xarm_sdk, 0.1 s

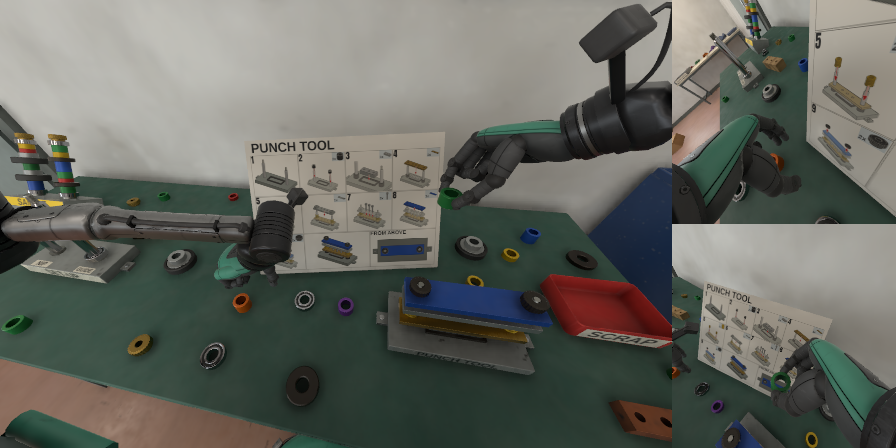R 476 -81 243, -17 47 -87, 94 35 0, 15, tips 15 25 124, 15 66 125, 6 45 63, -10 42 56, -22 42 51. L 382 256 55, 9 0 -100, -11 -99 -1, 56, tips 15 -11 125, 24 -82 126, 7 -83 125, -10 -40 66, -22 -39 59. Base. Head 13 33. Camera 158 21 446, 71 19 -67, 23 -97 -4
right.set_servo_cartesian([475.7, -80.7, 243.1, 179.8, -30.0, 110.4])
right.set_gripper_position(135)
right.move_thumb(15.1, 25.2, 124.1)
right.move_index(15.0, 65.6, 125.0)
right.move_middle(6.3, 45.3, 62.6)
right.move_ring(-10.3, 42.0, 56.0)
right.move_little(-22.1, 42.2, 50.7)
left.set_servo_cartesian([382.2, 256.0, 55.0, -179.4, -4.9, -6.2])
left.set_gripper_position(496)
left.move_thumb(15.2, -11.3, 124.9)
left.move_index(23.7, -82.1, 125.6)
left.move_middle(6.7, -82.6, 125.4)
left.move_ring(-9.9, -40.2, 66.2)
left.move_little(-21.5, -39.1, 59.4)
base.move(0.0, 0.0, 0.0)
head.move(13.2, 33.1)

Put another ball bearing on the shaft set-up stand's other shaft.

right.set_servo_cartesian([476.4, -82.0, 242.6, 179.8, -30.1, 110.3])
right.set_gripper_position(3)
right.move_thumb(16.2, 42.6, 119.3)
right.move_index(17.4, 50.3, 120.3)
right.move_middle(6.3, 44.6, 63.3)
right.move_ring(-10.5, 42.2, 55.9)
right.move_little(-21.7, 42.2, 50.5)
left.set_servo_cartesian([377.6, 203.7, 58.6, -179.7, -2.8, -8.7])
left.move_thumb(15.3, -11.4, 124.9)
left.move_index(23.7, -82.6, 125.5)
left.move_ring(-9.9, -40.2, 66.3)
left.move_little(-21.3, -39.1, 59.4)
base.move(0.1, 0.0, 0.0)
